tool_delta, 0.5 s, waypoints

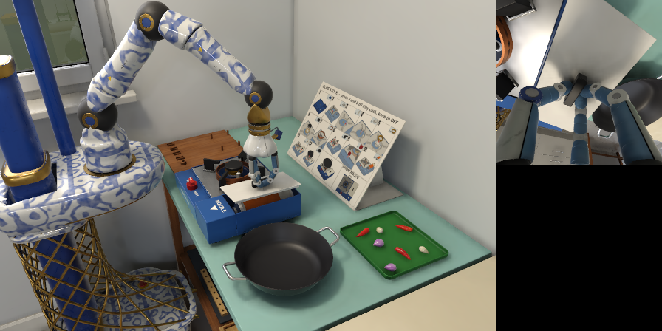R 9 606 963, 0 100 -9, 39 -9 -92, 7, tips 0 -19 146, 7 5 144, -4 5 145. Base. Camera 738, -2 50 87, 100 5 0

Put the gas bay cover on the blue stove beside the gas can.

R501499518508499502498t500519490i482489487m518485485 B500500500
